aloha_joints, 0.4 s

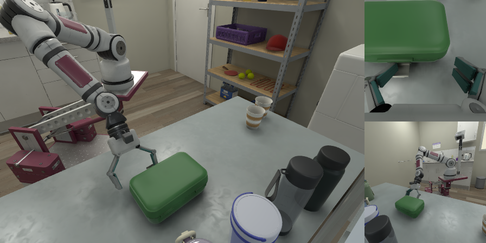R joints 107 61 52 113 45 -22 88, 608 -551 774, 47 -45 -76, -70 -71 -1, 120. Torso joints 324. Camera 801 -930 1264, -12 81 -57, 99 14 -1
[1.864, 1.067, 0.902, 1.964, 0.787, -0.391, 1.540, 1.00, 0.324]

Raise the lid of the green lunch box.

[1.857, 1.014, 0.902, 1.967, 0.821, -0.374, 1.538, 1.00, 0.324]
